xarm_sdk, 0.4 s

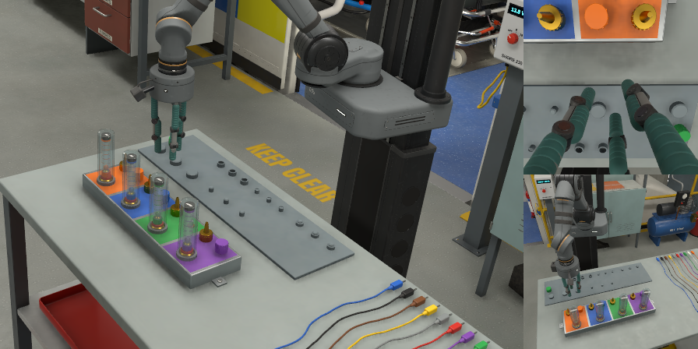R 539 -29 86, 0 1 -100, 78 -62 -1, 40. Base. Camera 1232 1496 990, -46 -74 -50, -87 48 9
arm.set_servo_cartesian([538.7, -28.7, 86.3, -179.6, -0.2, 51.4])
arm.set_gripper_position(267)
base.move(0.0, 0.0, 0.0)

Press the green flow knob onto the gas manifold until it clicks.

arm.set_servo_cartesian([495.3, -110.7, 71.3, -179.6, 0.1, 55.6])
base.move(0.0, 0.1, 0.0)
